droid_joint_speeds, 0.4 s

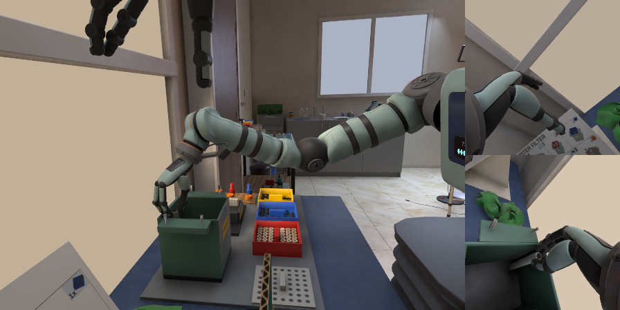R joints 66 12 -12 61 67 -94 11, 650 -54 164, 0 1 -100, 72 70 0, 13, tips 12 25 104, 20 52 105, 5 51 105. L joints 130 85 -98 114 -127 71 -135, 538 241 445, 34 0 -94, -94 0 -34, 81, tips 13 10 103, 18 -89 104, 3 -90 105. Torso joints 256. Base. Camera 426 501 413, 15 -96 -22, -99 -15 -4

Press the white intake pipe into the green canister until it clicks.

[0.00, 0.00, 0.00, 0.00, 0.00, 0.00, 0.00, 1.00, 0.002, 0.017, -0.005, -0.002, -0.016, -0.005, -0.001, -0.019, -0.006, 0.00, 0.00, 0.00, 0.00, 0.00, 0.00, 0.00, 0.00, 0.000, 0.000, 0.000, 0.000, 0.000, 0.000, 0.000, 0.000, 0.000, 0.000, 0.000, 0.000, 0.000]
